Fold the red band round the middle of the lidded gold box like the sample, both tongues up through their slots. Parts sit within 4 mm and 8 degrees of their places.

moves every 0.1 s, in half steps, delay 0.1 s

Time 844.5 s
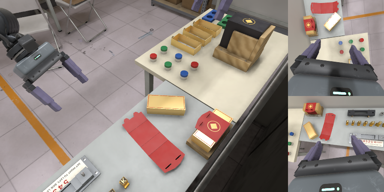C551 R453596332559576472454503411094e345511370 L549580402467588467451514586094e576476487

hold
R500504500 L500504500
R500518500e500518500 L500518500e500518500
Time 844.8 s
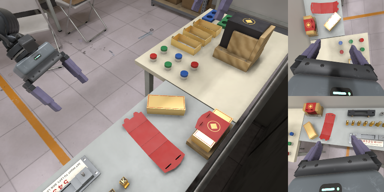C551 R453596332559576472454503411094e345511370 L549580402467588467451514586094e576476487

R500534500e500534500 L500534500e500534500
R500546500e501544502 L498546501e500544500
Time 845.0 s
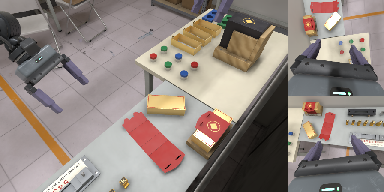C551 R453599332559576472454503411094e345512370 L549583402467588467451514586094e576477487

R500550500e504546502 L500548500e499546498
R500544500e501542502 L500544500e499542498
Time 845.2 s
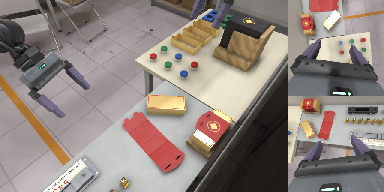C551 R453606332559576472454503411094e345520370 L549590402467588467451514586094e576485487

R500538500e500538500 L500540500e500538500
R500536500e500538500 L500538500e500538500
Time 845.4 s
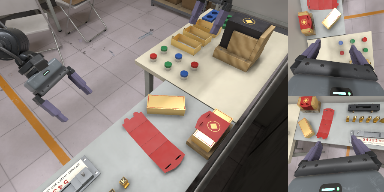C551 R453609332559576472454503411094e345522370 L549593402467588467451514586094e576487487

R500538500e500538500 L500538500e500538500
R499536503e499536498 L500534500e501536502
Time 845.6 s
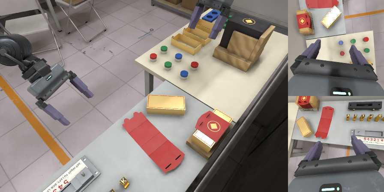C551 R453613332559576472454503411094e345526370 L549598402467588467451514586094e576491487

R500524500e495530496 L500524500e502530503
R500508500
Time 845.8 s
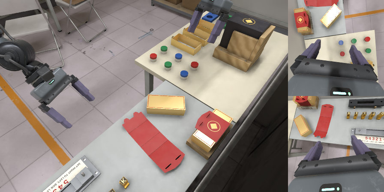C551 R453617332559576472454503411094e345530370 L549601402467588467451514586094e576495487

hold
hold
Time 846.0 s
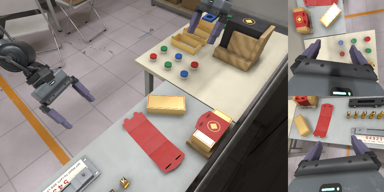C551 R453617332559576472454503411094e345532370 L549602402467588467451514586094e576497487

hold
hold
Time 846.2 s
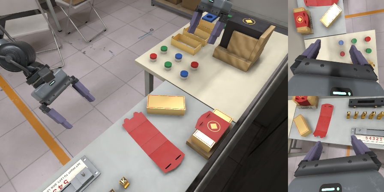C551 R453617332559576472454503411094e345532370 L549602402467588467451514586094e576497487

R512504505500498500494
R525508511500496500500
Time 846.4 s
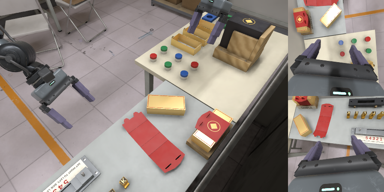C551 R453617332559576472454503411094e345532370 L549602402467588467451514586094e576497487

R540512521500492500500
R554516529499490498500
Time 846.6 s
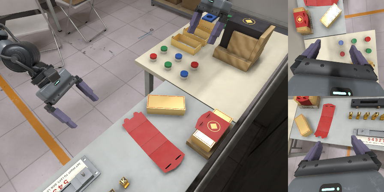C551 R457618334560576474456503410094e346534370 L549602402467588467451514586094e576497487

R573520538499486498500
R587524546499484498500
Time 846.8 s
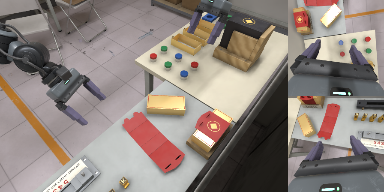C551 R466621338562575477462503408088e353542371 L549602402467588467451514586094e576497487

R595526549497482499500
R600528553497482499500e574564515
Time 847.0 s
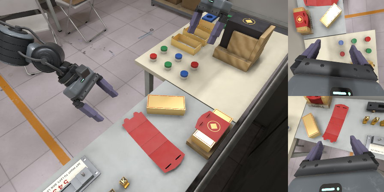C551 R476624344563575480468502405088e360549372 L549602402467588467451514586094e576497487

R603528553499482498500e579560516
R600528553499480498500e580552514
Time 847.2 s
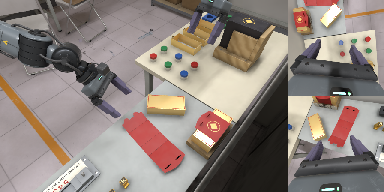C551 R485626348565574483473502404088e364552373 L549602402467588467451514586094e576497487

R596526550498480497500
R590524547498484497500
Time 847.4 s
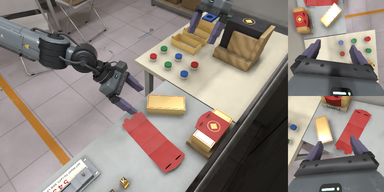C551 R499630355567573489482501402088e378560375 L549602402467588467451514586094e576497487

R577520541498486497500
R561516534499488498500
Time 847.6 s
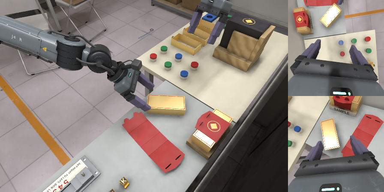C551 R506632359568573491486501401088e382562375 L549602402467588467451514586094e576497487

R543512521499492498500
R527508514500494500500e526500485
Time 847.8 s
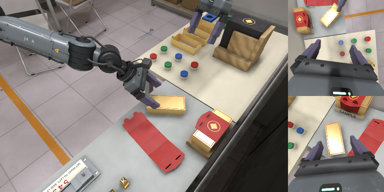C551 R512634362569572494491500400088e388564375 L549602402467588467451514586094e576497487

R511504507500498500500e512494481
hold
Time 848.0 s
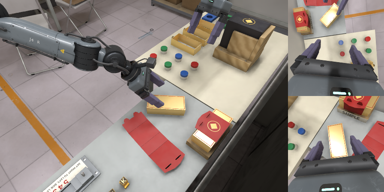C551 R515634363569572495492500400088e392564374 L549602402467588467451514586094e576497487

hold
R501500502
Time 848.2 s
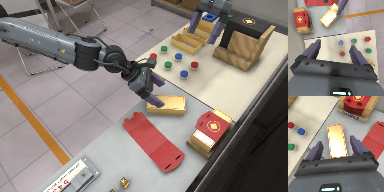C551 R514634363569572494492500400088e392564373 L549602402467588467451514586094e576497487

R502502499
R506512499
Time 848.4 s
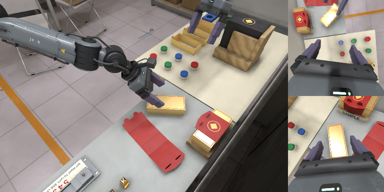C551 R515634363569572494492500400088e392564373 L549602402467588467451514586094e576497487

R511522498
R519538501
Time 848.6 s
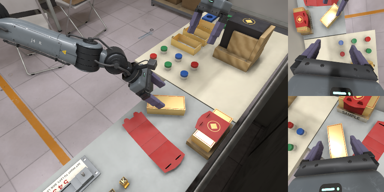C551 R515636363569572494492500400088e393564373 L549602402467588467451514586094e576497487

R522552501e542502492
R522550499e542502489
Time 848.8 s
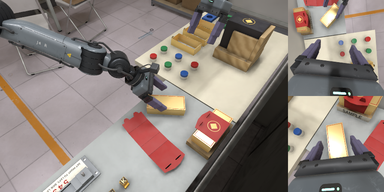C551 R518641363569572495492500400088e396565374 L549602402467588467451514586094e576497487

R518542494
R512530500
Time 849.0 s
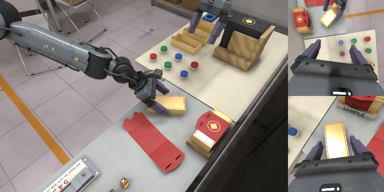C551 R521647362569572494492500400088e403565373 L549602402467588467451514586094e576497487

R505518501e516498495
hold
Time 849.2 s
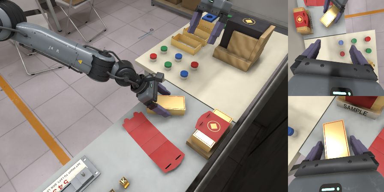C551 R521649363569572494492500400088e404566373 L549602402467588467451514586094e576497487

R501500497
hold
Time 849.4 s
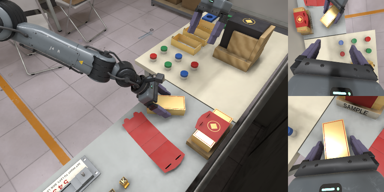C551 R521650363569572494492500400088e405565372 L549602402467588467451514586094e576497487

R501500502500500500479
R500500500
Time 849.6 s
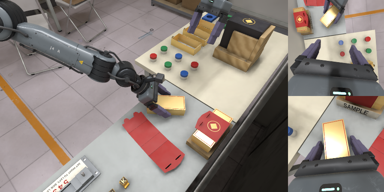C551 R521650363569572494492500400088e405565372 L549602402467588467451514586094e576497487

hold
hold
hold
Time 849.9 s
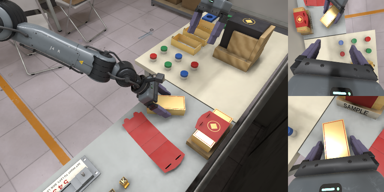C551 R521650363569572494492500400088e405565372 L549602402467588467451514586094e576497487

hold
hold
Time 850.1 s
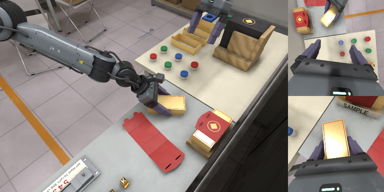C551 R521650363569572494492500400070e405565372 L549602402467588467451514586094e576497487

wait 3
R500494500
R499488498500498500500
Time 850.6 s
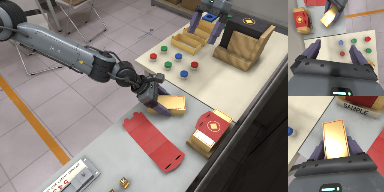C551 R521649363569572494492500400069e405565372 L549602402467588467451514586094e576497487

R497482495500496500500
R493476488500490500500
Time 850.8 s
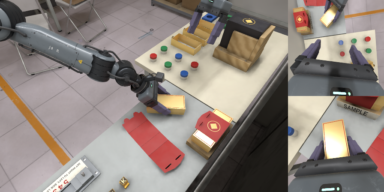C551 R521648362569572495493500400069e404565371 L549602402467588467451514586094e576497487

R484474477500480500500
R475476466502470499500
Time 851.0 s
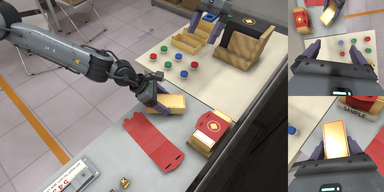C551 R520645361569572498498500400069e403564369 L549602402467588467451514586094e576497487

R463482452500460500500
R453490444500450500500
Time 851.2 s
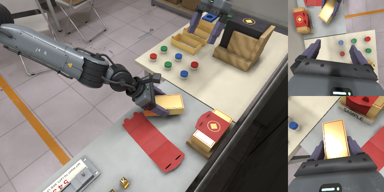C551 R516643355569572510515500401069e401559360 L549602402467588467451514586094e576497487

R450496439500444500500
R449498437500444500500e547438422
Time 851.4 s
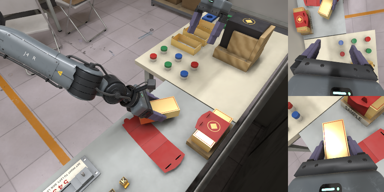C551 R510642349565572524535500406069e404553352 L549602402467588467451514586094e576497487

R454502446502452499500e559436431
R460502451501462502500e561448450
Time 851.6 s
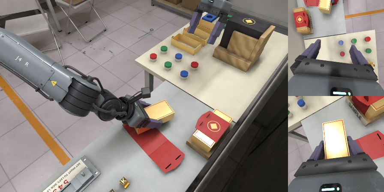C551 R506642344561572534549500413069e406550348 L549602402467588467451514586094e576497487

R471504466501472502500e553464471
R481502476500480500500e539478484
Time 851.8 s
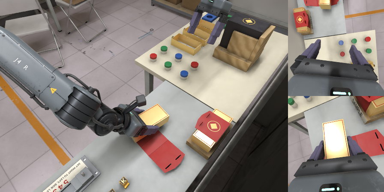C551 R502643340556572542560500420069e413544342 L549602402467588467451514586094e576497487

R490502487e522490494
hold
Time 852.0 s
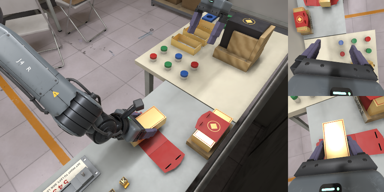C551 R500643337553572545565500424069e418541340 L549602402467588467451514586094e576497487

hold
hold
